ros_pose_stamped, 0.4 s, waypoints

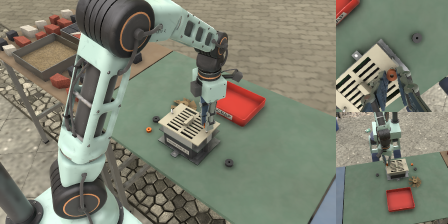R 466 -22 146, 0 0 -100, -43 -90 0, 19. Base. Camera -88 -404 812, 52 52 -68, 67 -74 -6
pose: {position: {x: 0.4659, y: -0.0221, z: 0.1459}, orientation: {x: -0.975, y: 0.222, z: 0.001, w: 0.002}}
gripper: {position: 0.0186}
base: {forward: 0.0000, left: 0.0000, turn_left: 0.000}

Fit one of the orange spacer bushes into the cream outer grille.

pose: {position: {x: 0.4659, y: -0.0221, z: 0.1359}, orientation: {x: -0.975, y: 0.222, z: 0.001, w: 0.002}}
gripper: {position: 0.0091}
base: {forward: 0.0000, left: -0.0001, turn_left: 0.000}
